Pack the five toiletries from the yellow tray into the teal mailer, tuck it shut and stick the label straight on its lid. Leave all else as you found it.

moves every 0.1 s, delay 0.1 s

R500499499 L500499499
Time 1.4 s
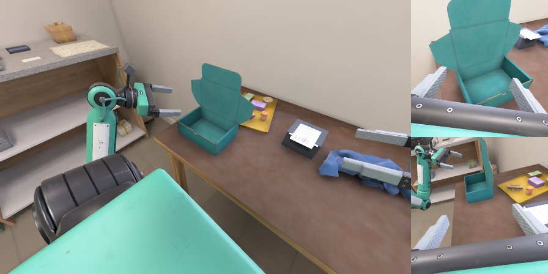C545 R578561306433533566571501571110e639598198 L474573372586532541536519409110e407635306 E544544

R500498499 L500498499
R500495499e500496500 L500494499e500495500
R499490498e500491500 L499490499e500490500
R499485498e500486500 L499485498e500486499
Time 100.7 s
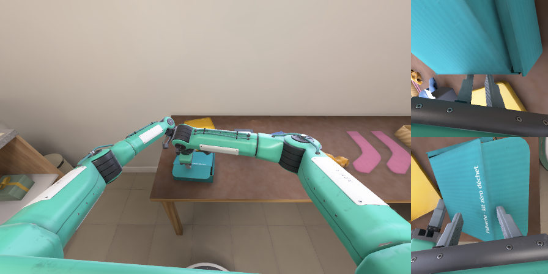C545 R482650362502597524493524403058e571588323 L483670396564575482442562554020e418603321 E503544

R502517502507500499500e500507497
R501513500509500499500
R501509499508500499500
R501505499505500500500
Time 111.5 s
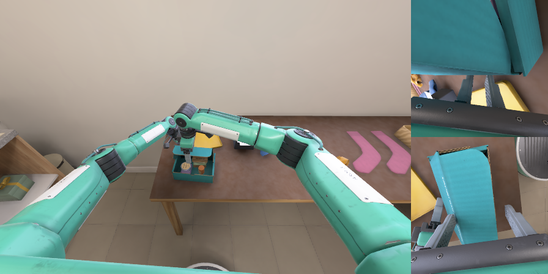C545 R483639362500600503492503400085e569584324 L484671396563576481443561555020e420603321 E503544

R501520486512500499500
R500519488514500499500
R500515490511500499500
R500511493508500499500
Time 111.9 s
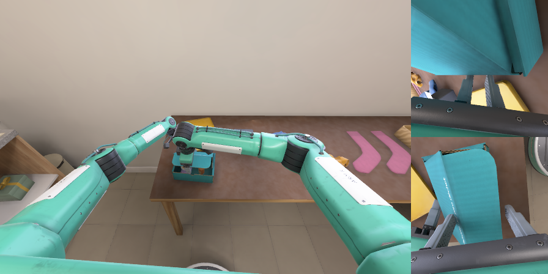C545 R483648357502598521492521403085e572588322 L484671396563576481443561555020e420603322 E503544

R500506496
R501502498501500500500
hold
hold
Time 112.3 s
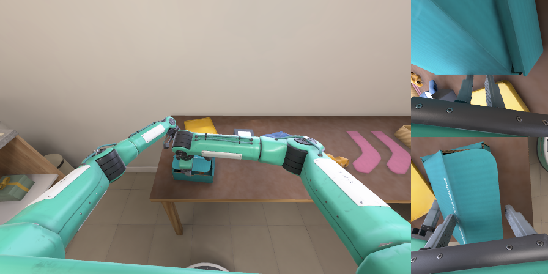C545 R483650356502596526492526404086e573590322 L484671396563576481443561555020e420603322 E503544

R501498497496500500500
R500498497495500501500
R501501503505500500500
R502504510515500498500
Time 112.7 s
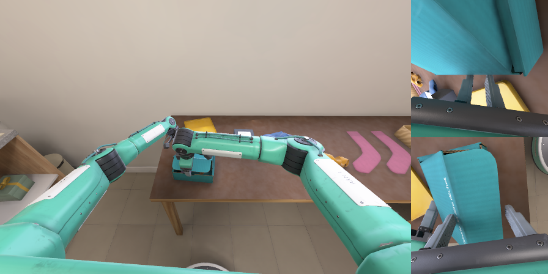C545 R483650355502597522492522403085e573590322 L484671396563576481443561555020e420603321 E503544

R502505512514500499500
R502505511507500500500
R502506511
R502506510499500500500
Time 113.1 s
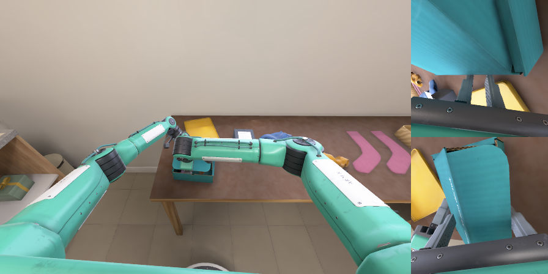C545 R484653361503592539492539408086e573590322 L484671396563576481443561555020e420603322 E503544

R502506510496500500500
R502505510495500501500
R502506509493500501500
R502509508491500501500e492500501
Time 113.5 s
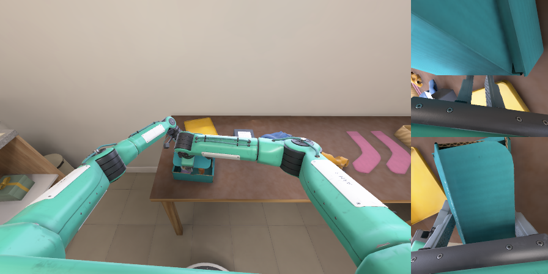C545 R484655366503594534492534406088e572591322 L484671396563576481443561555020e420603322 E503544

R501510507490500500497
R501510505491499500500
R501509501493499501500
R501507497494500500500
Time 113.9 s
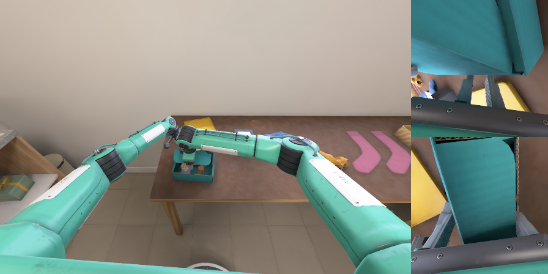C545 R484657370502596526492526404089e570590322 L484671396563576481443561555020e420603322 E503544

hold
hold
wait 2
R501502495496500500512
R501499495
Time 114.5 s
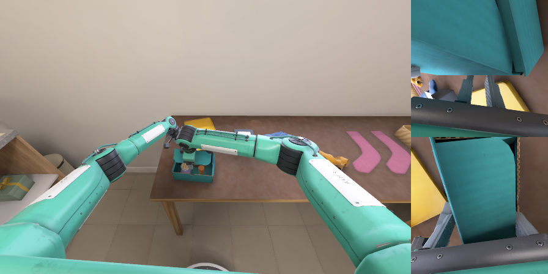C545 R484657370502597526492526404089e569590322 L484671396563576481443561555020e420603322 E503544

R501491495
R500483494
R500478489495500500500
R499474486493500500500
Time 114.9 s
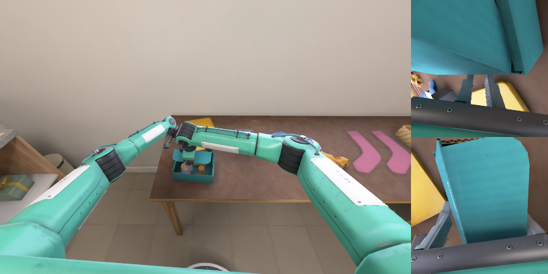C545 R484653367502598522492522403100e570589322 L484671396563576481443561555020e420603321 E503544

R499470488495500500500
R499467490
R500465492502500500500
R500466495507500500500e505480505 L501498498
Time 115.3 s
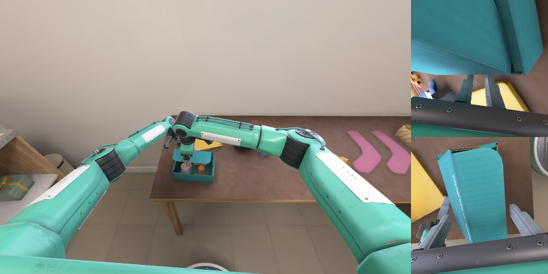C545 R484639363502599517492517402100e571584324 L484671396563576481443561555020e420603321 E503544

R501471498512500499500e505482504
R501477500514500499500e504486503
R501487500509500499500e503494501
Re500499500
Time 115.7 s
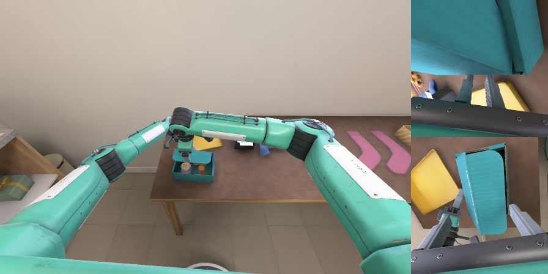C545 R484628363503594533492533406100e574577326 L485671396563576481443561555020e420603322 E503544

hold
hold
R500502498503501500460
R500505497506501500460
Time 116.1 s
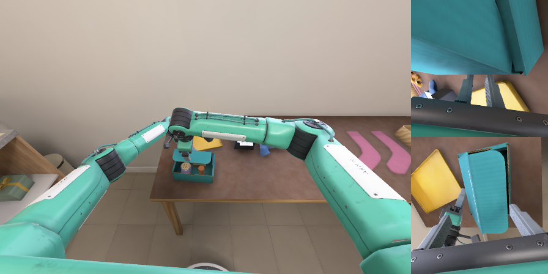C545 R484628363503594534492535407100e574576325 L485671396563576481443561555020e420603321 E503544

R500509497505500500460
R501512498503500500481
R501515500
R501517501499500500500
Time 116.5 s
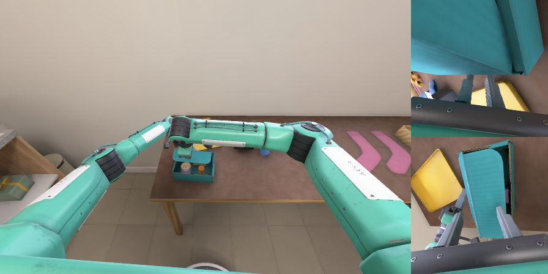C545 R483633362504591540492540409058e574579325 L484671396563576481443561555020e420603322 E503544

R501518500497500500500
R501518500496500500500
R501519500495500500500
R501519500494500501500
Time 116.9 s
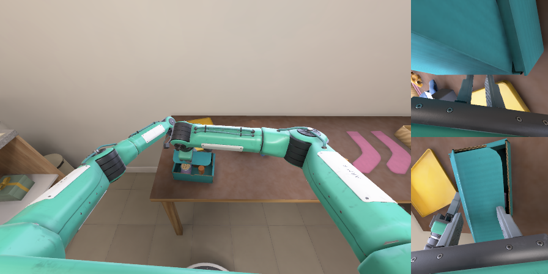C545 R483641363504593536492536407058e573583324 L485671396563576481443561555020e420603322 E503544

R502519501494500501500
R502518502494500501500
R502518502494500501500e496508498
R501518503495500500500e494507498
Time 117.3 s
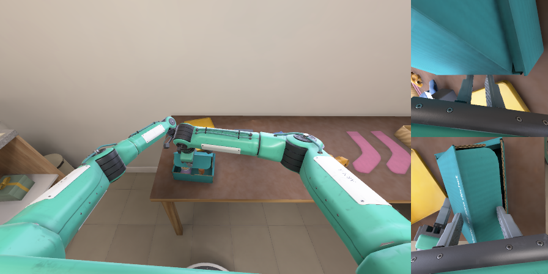C545 R484650364502596526491526404058e572587323 L485671396563576481443561555020e420603322 E503544

R501515504496500500500e494506498
R501511503e496506498
R501506502499500500500e498503499
hold
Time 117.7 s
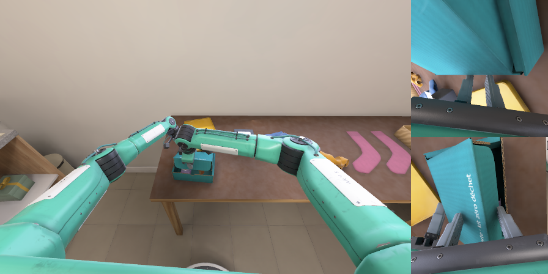C545 R484655365502598521491521403059e570590322 L484671396563576481443561555020e420603322 E503544

R501500500
hold
R501500499501500500500
R501504498505500500500
R501509497508500500500
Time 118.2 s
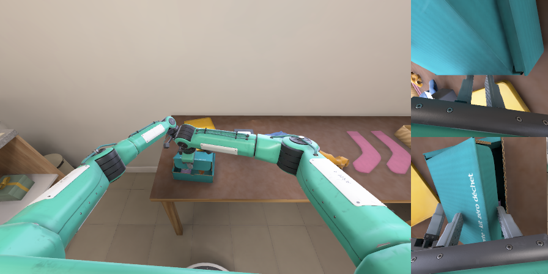C545 R484656365502598521491521403059e570590322 L484671396563576481443561555020e420603322 E503544

R501511496507500499500
R501510495505500499500
R501507496
hold
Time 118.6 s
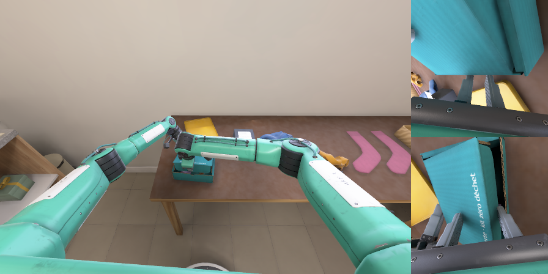C545 R484660364503595530491531405059e571592321 L485671396563576481443561555020e420603322 E503544

hold
hold
R501501497495500501503
R501502496489500501500
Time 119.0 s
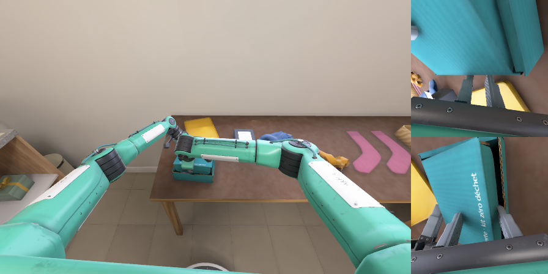C545 R484660364503595530491530405059e571592321 L485671396563576481443561555020e420603322 E503544

R501505493482500501500
R500507491477500502500 L500498499
R500509489478500503500 L496493504501500500500
R499508489481500502500 L490485509502501500500
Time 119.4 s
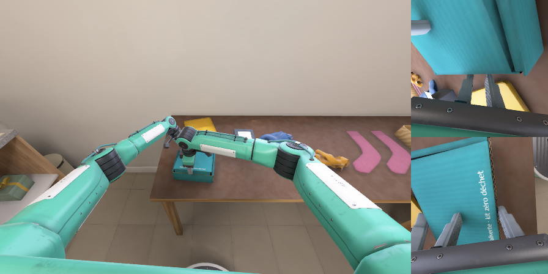C545 R483663361500600503491503400062e568594320 L484671396563576481443561555020e420603322 E503544

R499506490487500501500 L480478512507503499500
R500501493493500501500 L470473513514506499500
R503490496499500500500 L459473507521510498500
R509479500504500500500e512488505 L454475500527513498500e444495480
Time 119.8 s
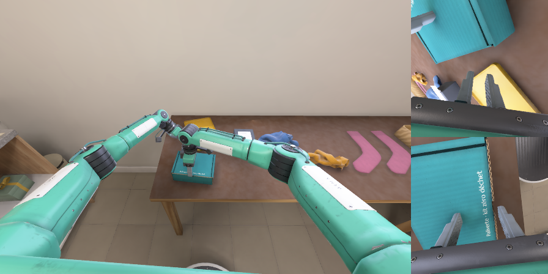C545 R483664358499599487491487401062e565596319 L474661402563577488448552568020e413599321 E503544

R522471506512499500500 L454479491529513498500e440498471
R536471511519499499500 L458483482528513497500e443501465
R548479516524499498500 L466490471524511497500
R556488521527499499500 L472494464520509498500
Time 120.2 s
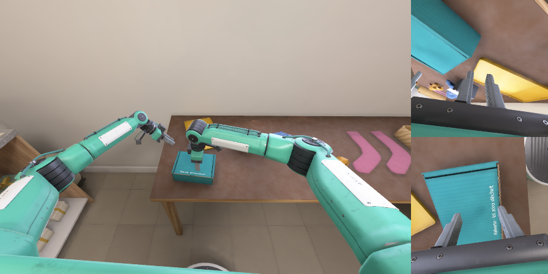C545 R495653362500600509492509401062e579590321 L454653397565576509465519592020e386599309 E503544

R558495521528499499500 L480498468515507499500
R559498521528499498500 L488500477510505499500
R559502521528499498500 L496500488
R558504521527498498500
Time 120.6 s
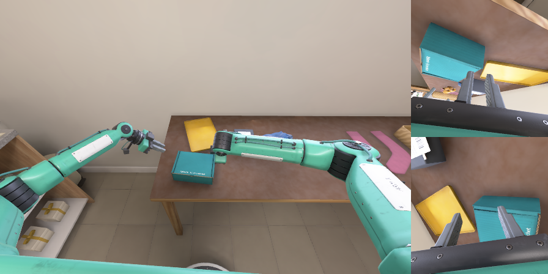C545 R521651373502587550494550414062e604587315 L446653385567572518474500597020e370600293 E503544

R558505520527498498500e542507471
R557504520528499499500e538509469
R555504518527499499500e533513467
R551503516525499498500e526514469
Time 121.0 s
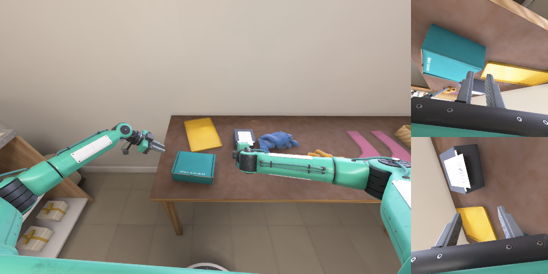C545 R545654382501559581497581441062e623590302 L446653385567572518474500597020e369600292 E503544

R538502512519499498500
R525501507512499499500
R511499503506500500500
hold
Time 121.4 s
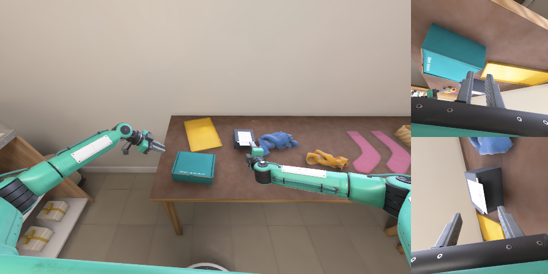C545 R560656386501538592499592462062e631595291 L446653385567572518474500597020e369600292 E503544

hold
R500499499
R500500500501500500464
R499506507503500500500
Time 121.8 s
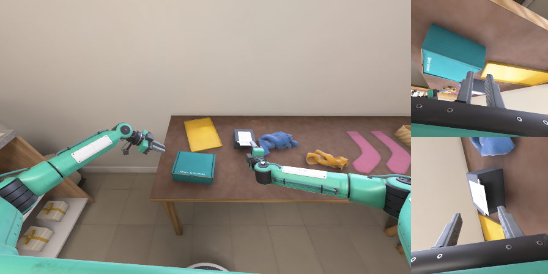C545 R560655387501537593499593463062e632595290 L446653385567572518474500597020e369600292 E503544

R498512514506500500500 L500499499
R498517521509500500500
R497519525511500500500
R498513523508500500500e478515510
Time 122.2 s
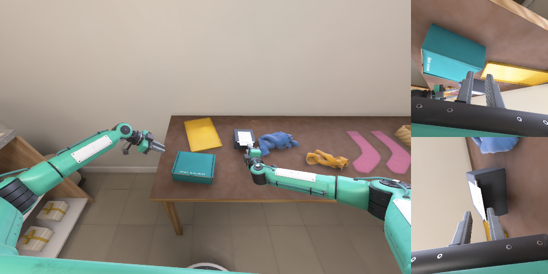C545 R559662394501527596499596473026e627601292 L446653385567572518474500597020e369600292 E503544

R500506517505499500500
R501501512
R501500508501500500500
hold
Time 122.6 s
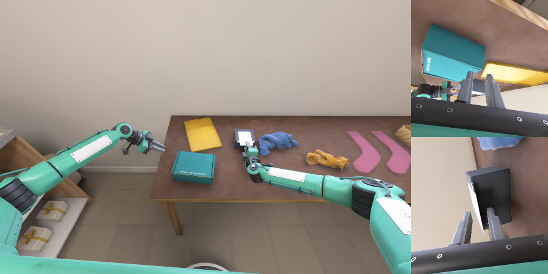C545 R559665402500521598499598479026e620606294 L446653385567572518474500597020e369600292 E503544

hold
hold
R501499499501500500474 L501499499501500500486
hold
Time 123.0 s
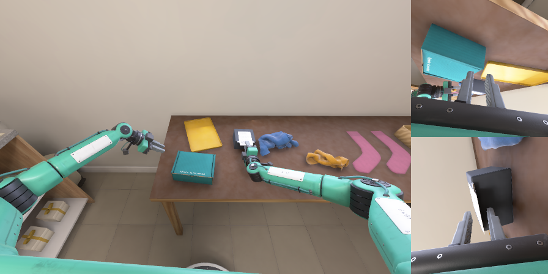C545 R559664403500520598499598480026e619606295 L446653385567572518474500597018e369600292 E503544

L500499499500500500500
hold
R500500499
R500495499
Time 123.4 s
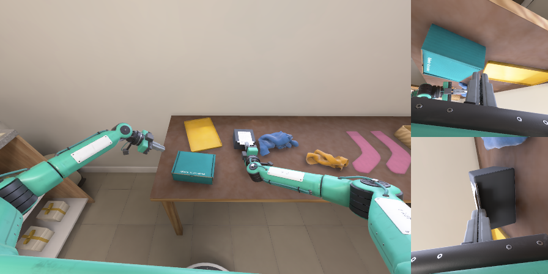C545 R559664403500518598499598482000e619606295 L446653385567572518474500597002e369600292 E503544

R500484498
R500471497
R496465492e510483503
R489465487500501500500e507484504
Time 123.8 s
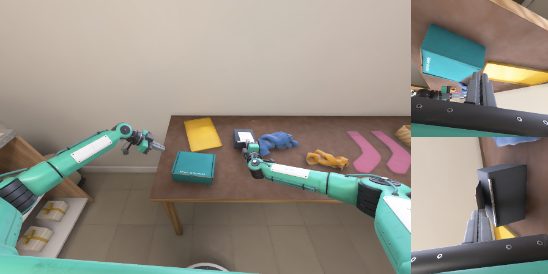C545 R559655402500520598499598480000e622603294 L446653385567572518474500597002e369600292 E503544

R475473484e497494506
R460484481500501500500e485504510
R450493478500502500500e474512514 L500499499
R444498477e466517515
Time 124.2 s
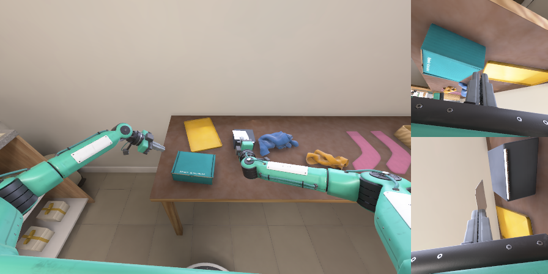C545 R545646395502520598499598480000e622600297 L445653385567572518474500597002e369600292 E503544

R443500477500502499500e461519514
R443500477500502500500e457519513
R444500477500502500500e455519512
R443500477500502500500e452518510
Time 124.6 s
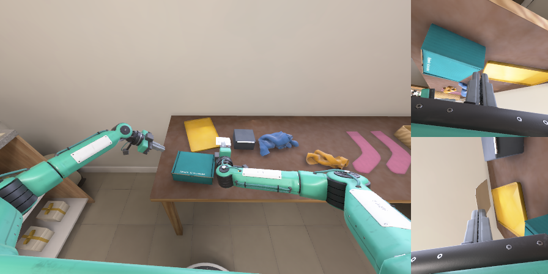C545 R520646385505520598498598480000e606608303 L446653385567572518474500597002e369600292 E503544

R443502476500502500500e450517507
R446502476e450516504
R453505471500501500500e456516499 L506500498
R465511466500501500500e466517494 L516501498
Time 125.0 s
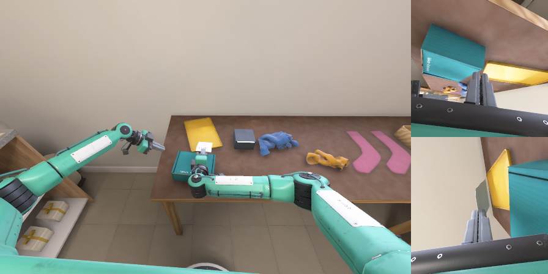C545 R495647374507520598498598480000e584615306 L446653385567572518474500597002e369600292 E503544

R478517465e477517490 L530503498500501500500
R491521470e488515488 L543505497
R498520479e494512490 L544505498500501500500
R500515488e496508493 L535504498
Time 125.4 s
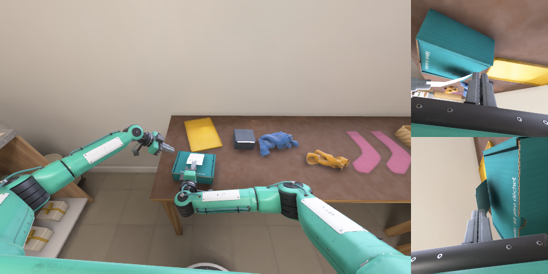C545 R487655361508520598498598480000e574622303 L460655384567572517475500597002e374602296 E503544

R500509495e497504497 L520502498
L508500498
hold
hold
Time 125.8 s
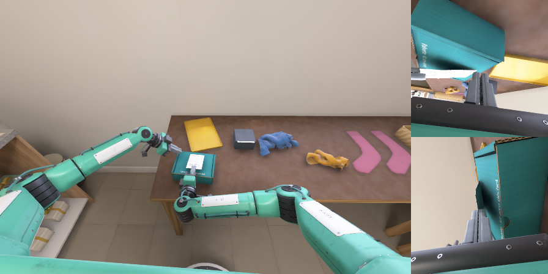C545 R486658359508520598498598480000e573625301 L467656384568572517476500597002e379604299 E503544

hold
hold
R500503499 L514500498
R498507498 L528501497
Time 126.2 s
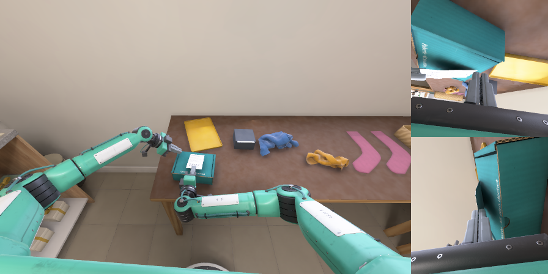C545 R486658359508520598498598480000e573625301 L468656384567572517476500597002e378604299 E503544

R498508498 L540503496e520505514
R499507498 L545506495
R500504499 L534509496
L518512497
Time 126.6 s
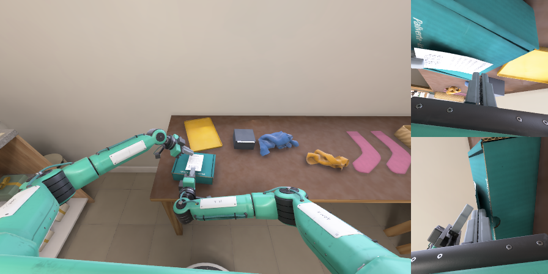C545 R485662358508520598498598480000e571626299 L485659383568572516476500597002e386607304 E503544

L508511498
L504507498
L503503499
hold
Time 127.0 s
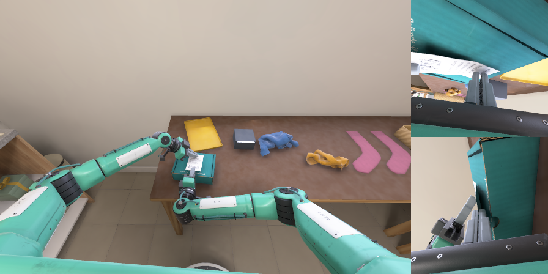C545 R485662359508520598498598480000e571626300 L488663383568572517476500597003e390609305 E503544

hold
hold
R501499499500500500512
hold
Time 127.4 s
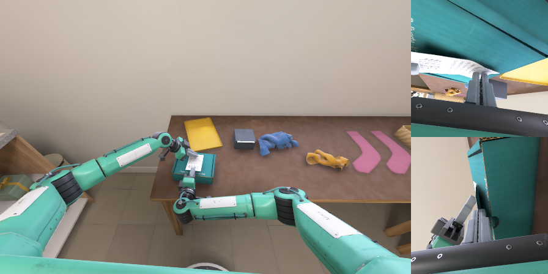C545 R485662359508520598498598480001e571626300 L488663383568572517476500597002e390609305 E503544

hold
hold
R500499495
R500499489
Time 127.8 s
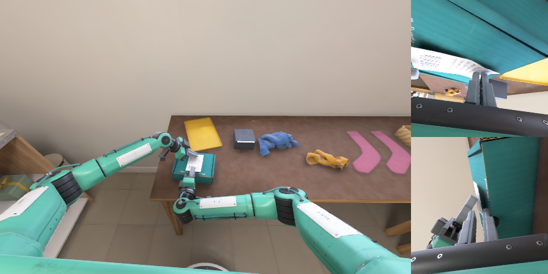C545 R485662359508520598498598480012e571626300 L488663383568572517476500597002e390609305 E503544

R499499481
R500500476498500500500
R503504477492500501500e505504495
R510512483484501502500e513502496
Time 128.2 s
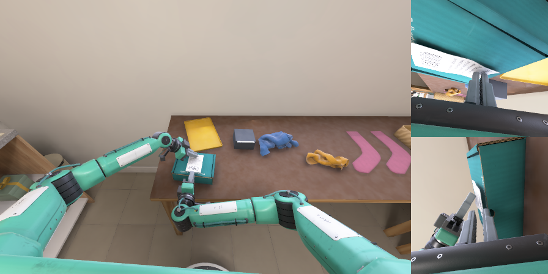C545 R485662351508523597498597477012e571628298 L488663383568572517476500597002e390609305 E503544

R514515493480501502500 L502502498
R514518499480500502500 L502500498
R511516502485500502500 L502496499
R506512504493500502500 L501492499
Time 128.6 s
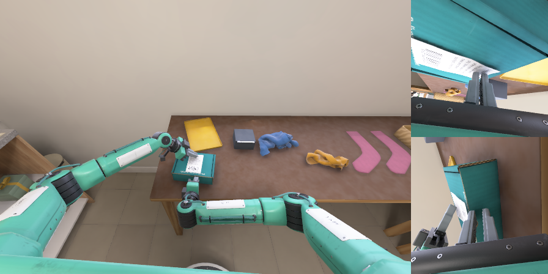C545 R490669348507549587495587451012e577629296 L488663382567572517476500597002e390609305 E503544

R502507503 L500490499
R501502501500500500500 L500491498
R500500500 L500494499
hold
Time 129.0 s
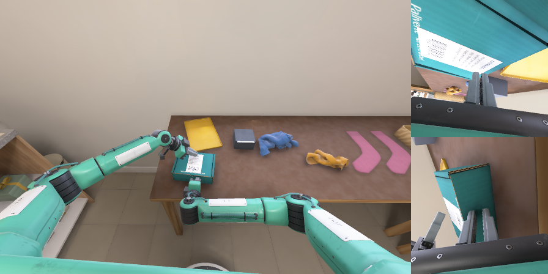C545 R491672349507552585494585448012e579629295 L488659382568572517476500597002e389608305 E503544

hold
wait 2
L501502498
L501505498
L501508497
